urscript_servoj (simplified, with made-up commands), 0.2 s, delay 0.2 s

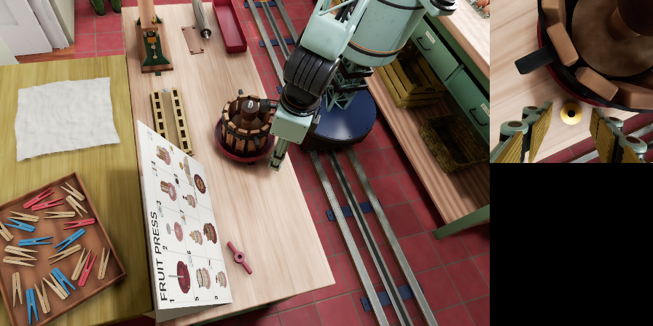R joints -43 54 103 0 23 77, 597 535 43, 0 0 -100, -56 -83 0, 55. Torso joints 143. Camera 889 944 816, -21 -45 -87, -96 25 11
servoj([-0.7553, 0.9449, 1.7931, 0.0051, 0.4036, 1.3506])
rq_move(175)
set_torso([0.143])

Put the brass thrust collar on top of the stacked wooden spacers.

servoj([-0.7564, 0.9671, 1.7878, 0.0061, 0.3875, 1.3509])
rq_move(223)
